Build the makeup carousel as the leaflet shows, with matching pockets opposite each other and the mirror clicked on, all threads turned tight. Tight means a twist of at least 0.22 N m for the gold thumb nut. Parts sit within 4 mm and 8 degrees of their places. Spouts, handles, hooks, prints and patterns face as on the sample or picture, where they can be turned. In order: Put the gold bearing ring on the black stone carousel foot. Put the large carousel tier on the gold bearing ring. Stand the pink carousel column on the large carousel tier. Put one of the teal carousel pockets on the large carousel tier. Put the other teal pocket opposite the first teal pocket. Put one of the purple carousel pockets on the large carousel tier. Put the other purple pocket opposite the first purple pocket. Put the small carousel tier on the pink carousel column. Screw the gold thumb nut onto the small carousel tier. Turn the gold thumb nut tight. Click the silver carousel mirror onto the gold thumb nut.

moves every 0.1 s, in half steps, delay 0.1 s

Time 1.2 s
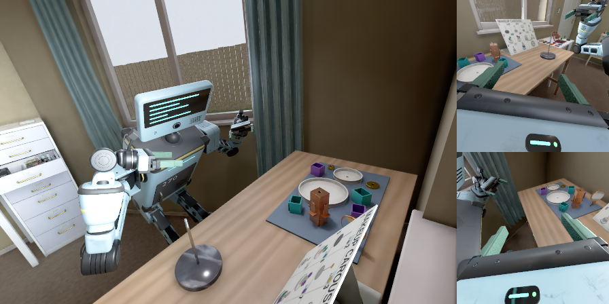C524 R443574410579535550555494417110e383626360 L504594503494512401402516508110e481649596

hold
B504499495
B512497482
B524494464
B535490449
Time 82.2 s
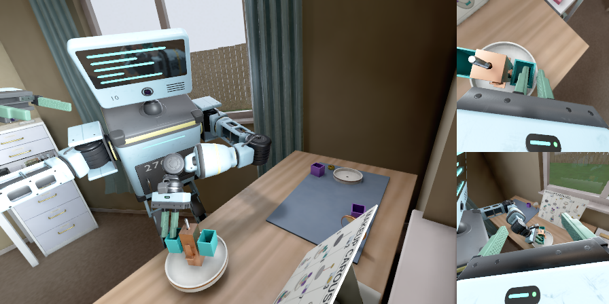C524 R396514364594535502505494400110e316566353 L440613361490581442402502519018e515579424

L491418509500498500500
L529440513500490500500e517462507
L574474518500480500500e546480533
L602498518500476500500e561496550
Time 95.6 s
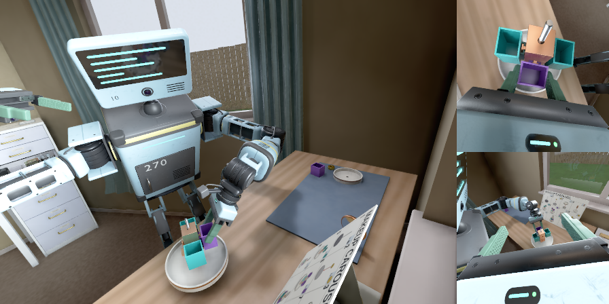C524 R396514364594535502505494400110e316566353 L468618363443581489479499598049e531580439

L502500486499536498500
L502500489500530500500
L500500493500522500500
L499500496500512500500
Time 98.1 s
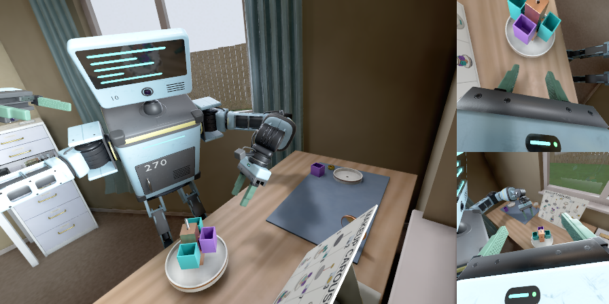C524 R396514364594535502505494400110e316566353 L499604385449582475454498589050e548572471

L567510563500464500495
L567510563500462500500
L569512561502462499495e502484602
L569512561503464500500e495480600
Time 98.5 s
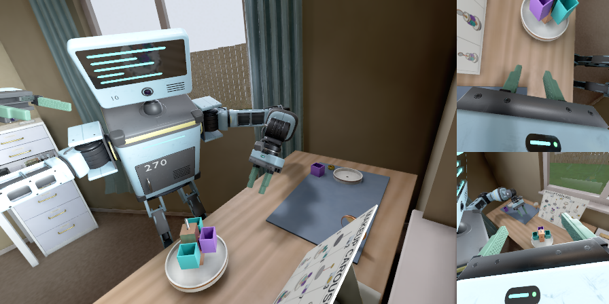C524 R396514364594535502505494400110e316566353 L514606398458582462431498572040e550570494

L570510563503464500495
L568512564502464499500
L568512564502464499495
L571510565502462499500
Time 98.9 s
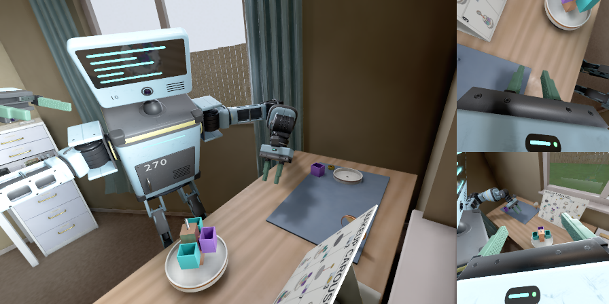C524 R396514364594535502505494400110e315566353 L528608412470583453414498551030e547566515

L570510563502462499495
L570510563502464499500
L569510566502464499500
L569512566502464499500
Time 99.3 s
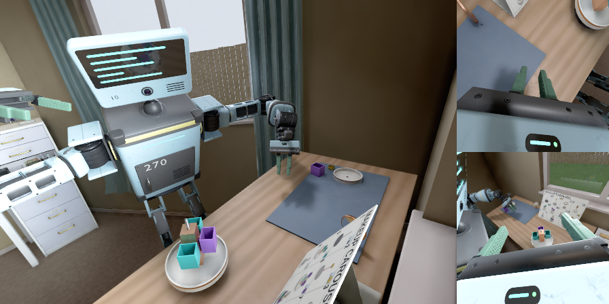C524 R396514364594535502505494400110e315566353 L544610426485583447403498525025e540561531

L569512566500462500500
L571510565500462500500e465486550
L572510566502462499497e465488544
L571510567502464499500e468488538
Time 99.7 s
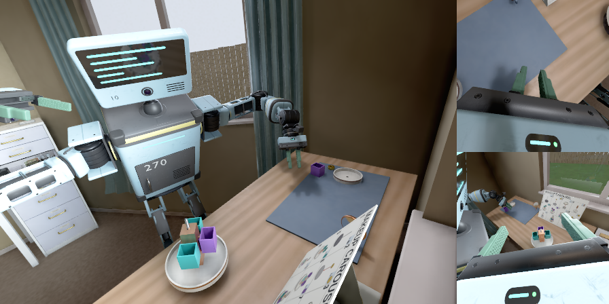C524 R396514364594535502505494400110e316566353 L559613440500584445400498497022e532558542

L571510567502464499500
L571510567502462499500
L571512567502462499500
L569512569502464499500
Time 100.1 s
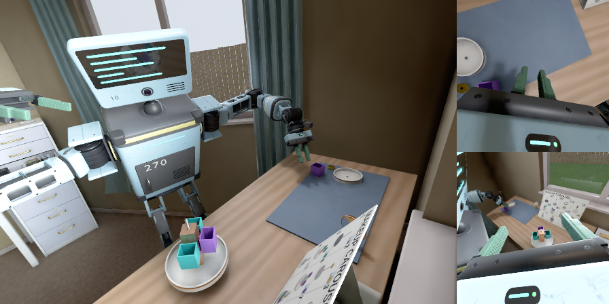C524 R396514364594535502505494400110e316566353 L574615455515584448405499470022e526554548

L569512569502464499500e485496513
L565518564502466499500e490502510
L557526555502470499500
L537534538502480499500
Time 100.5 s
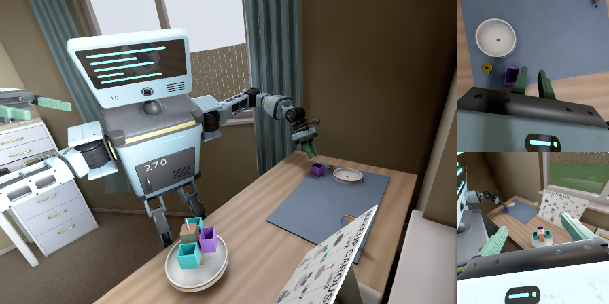C524 R396514364594535502505494400110e315566353 L588619469528584454415500447022e524554551

L514534517500490500500
L502522503
hold
hold
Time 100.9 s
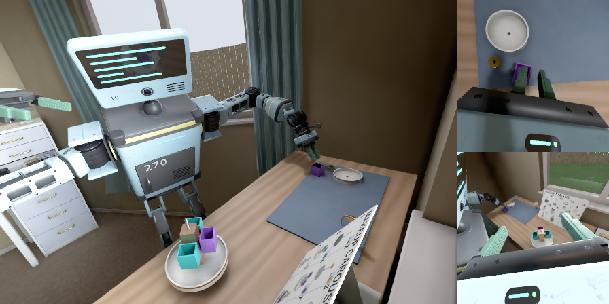C524 R396514364594535502505494400110e315566353 L590624471530584456417500444022e525554550

hold
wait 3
L502516499
L503534500
L503550500
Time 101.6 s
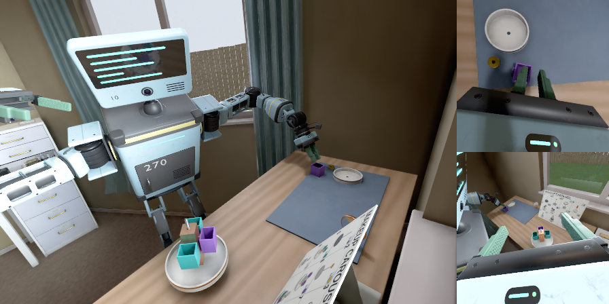C524 R396514364594535502505494400110e315566353 L590627471530584456417500444022e525554549

L500554500
L500546500
L500534500
L500518500
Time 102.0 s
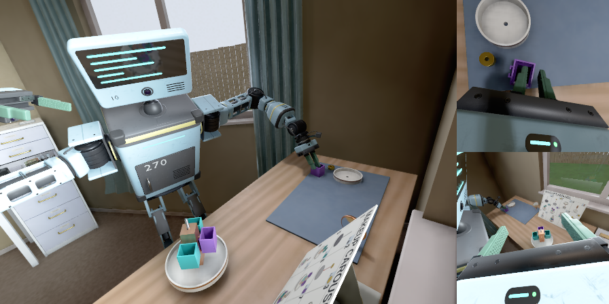C524 R396514364594535502505494400110e315566353 L590637471530584456417500444022e528555547

hold
L500500500
L500500500500502500495
hold
L500500500500500500495
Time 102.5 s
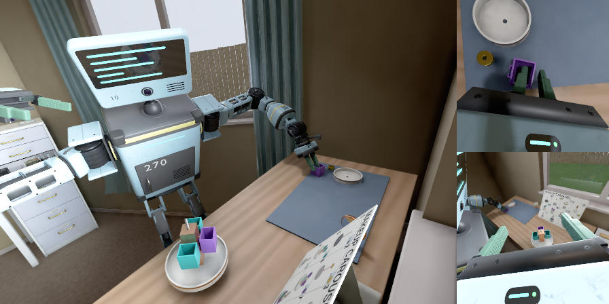C524 R396514364594535502505494400110e315566353 L590638471530584456417500444017e528555546

L500500500500500500495
L500500500500500500495
L500500500
L500500500500500500497
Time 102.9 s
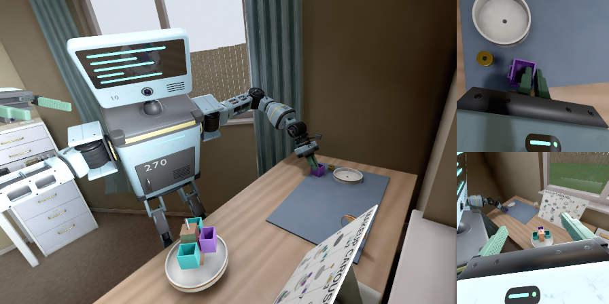C524 R396514364594535502505494400110e315566353 L590638471530584456417500444009e528555546

hold
L500500500500500500497
hold
hold
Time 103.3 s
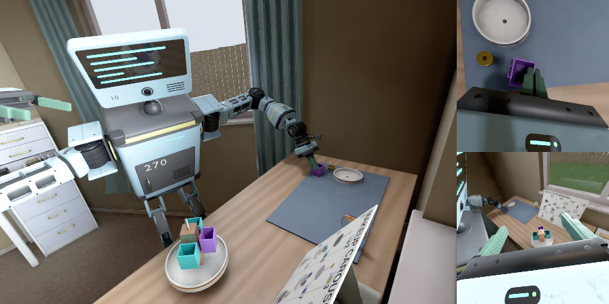C524 R396514364594535502505494400110e315566353 L590638471530584456417500444002e528555546

L500478500500500500505
L495454496e484498516
L482436481500502500500
L466432460500504500500
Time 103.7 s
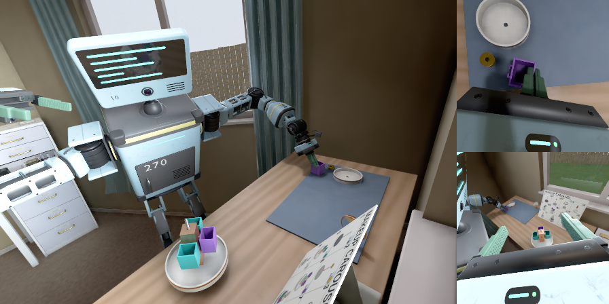C524 R396514364594535502505494400110e315566353 L589631471530584456417500444002e526555549

L450440440500508500500
L439454428500510500500
L432462423500510500500
L431462421500510500500
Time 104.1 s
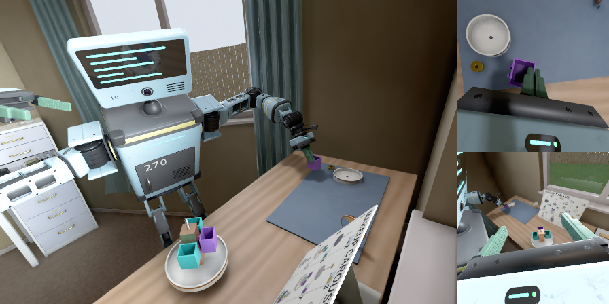C524 R396514364594535502505494400110e315566353 L578619457528584454414501449002e528554547

L431462421500510500500
L431462421500510500500
L431462424500510500500
L429464425500510500500
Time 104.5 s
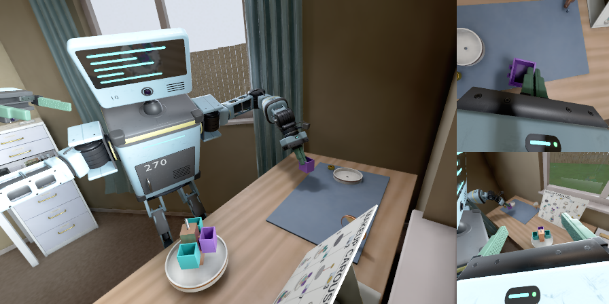C524 R396514364594535502505494400110e315566353 L563611440525584452411501455002e534557540

L425466426498510501500
L421466428498510501500
L419468432500510500500
L416470435500510500500
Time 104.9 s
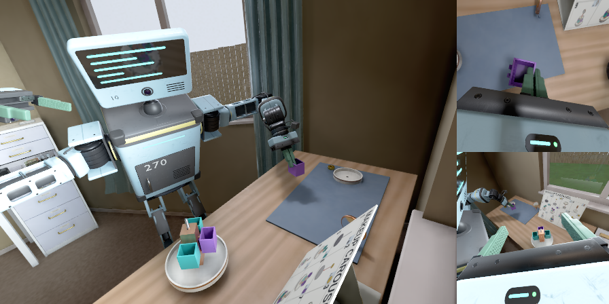C524 R396514364594535502505494400110e315566353 L547604425521584450408500462002e542563526

L412472440500510500500e535518416
Re505502497 L412474443500510500500e531512409
L409476445500510500500e527510400
L404482448501510502500e521510392
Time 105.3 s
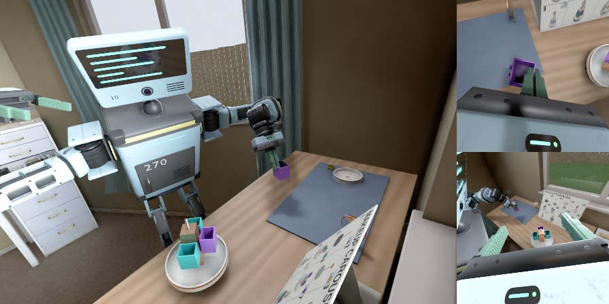C524 R396515364594535502505494400110e316566353 L528598411518584449405501469002e549566506

L401482451500508500500
L401484455500508500500
L399484459498508501500
L398486460498508501500
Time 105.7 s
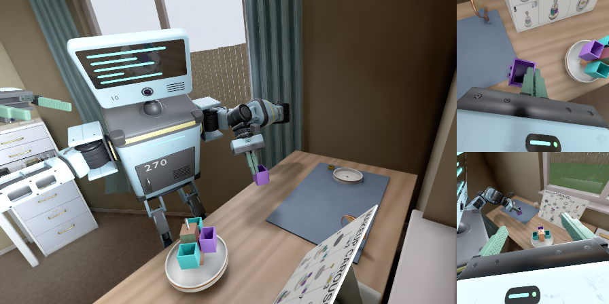C524 R396514364594535502505494400110e316566353 L507594401514584448403501475002e550567480

L398488460500508500500e475488375
L399488459500508500500e465482380
L398486460500508500500
L397486463501508502500
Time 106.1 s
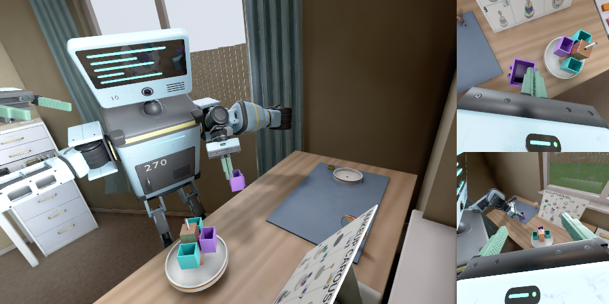C524 R396514364594535502505494400110e316566353 L485591392512584447402501480002e542564454

L399486462501508502500
L399488462500508500500
L398488460498508501500
L398488460498508501500e424476422
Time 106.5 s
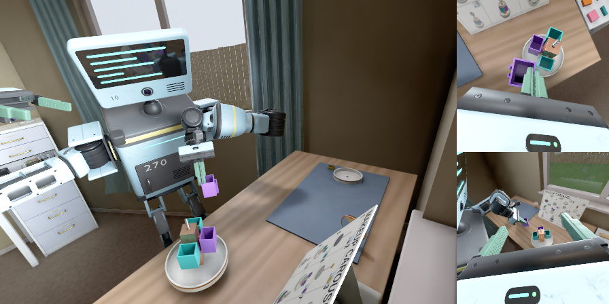C524 R396514364594535502505494400110e316566353 L462588384509584447401501486002e527561432

L403492454500508500500
L409502445500508500500
L427522432498508501500
L448540424498508501500
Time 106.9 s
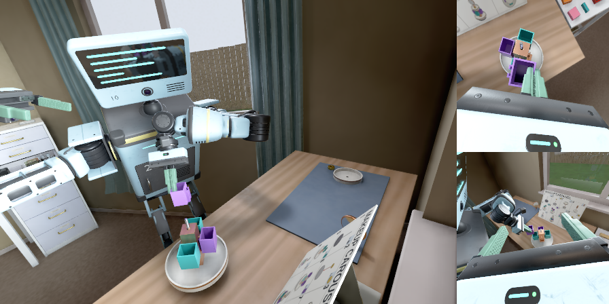C524 R396514364594535502505494400110e316566353 L442588373506584447400501491002e510559419

L471554425498508501500
L489562437498506501500
L504556460
L513544483
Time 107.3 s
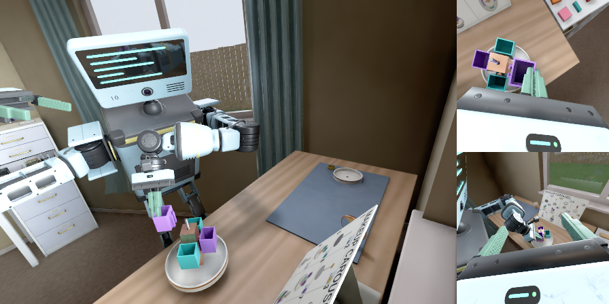C524 R396514364594535502505494400110e316566353 L436600359503584446400501496002e505566416

L512524496500500500500
hold
hold
hold
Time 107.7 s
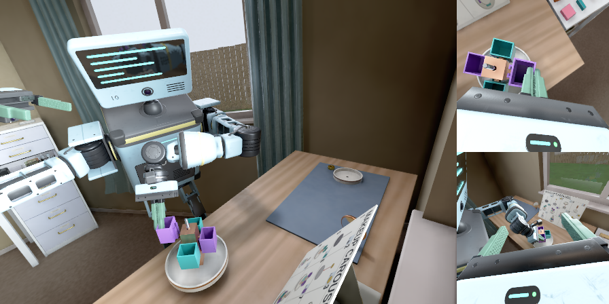C524 R396514364594535502505494400110e316566353 L438604358503584446400501496002e507568417

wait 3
L510508500
L517516500500502497500
L514520500
L506518501
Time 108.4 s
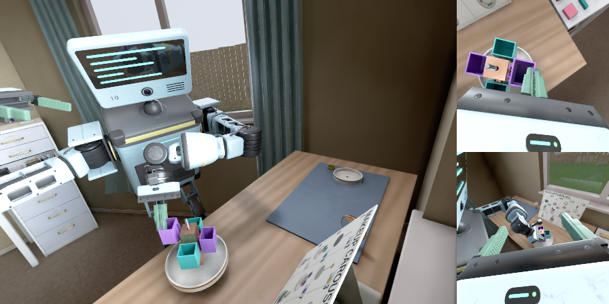C524 R396514364594535502505494400110e316566353 L440606358504584446400502497002e508569418

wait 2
L500500500
hold
L500502500
L500514500
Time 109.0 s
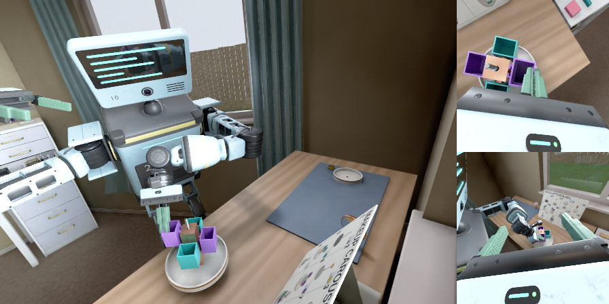C524 R396514364594535502505494400110e316566353 L441608358504584446400502497002e509570418

L500526500
L500532500
L500532500
L500530500
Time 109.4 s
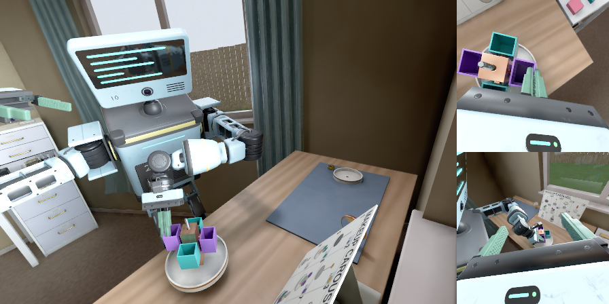C524 R396514364594535502505494400110e316566353 L441613358504584446400503497002e509574419

L500524500
L500512500
hold
hold
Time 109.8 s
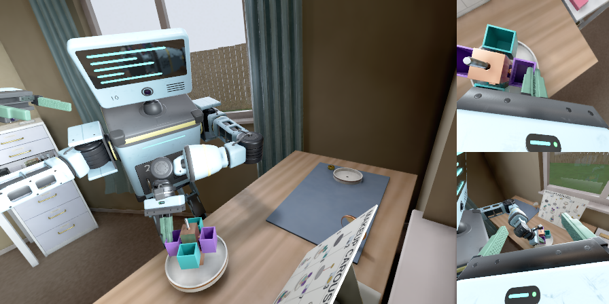C524 R396514364594535502505494400110e316566353 L441618358504584446400503497002e509575419

L500500500500500500516
hold
hold
hold
